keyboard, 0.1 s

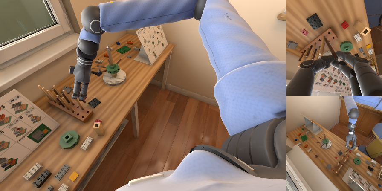R -329 475 408, -43 87 -25, 40 -6 -91, 0, tips 0 -11 176, 15 13 179, -15 2 175. Base. Camera 687, 0 76 65, 100 0 0

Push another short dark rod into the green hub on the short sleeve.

> d18 f3 w3 i6 q2 j1
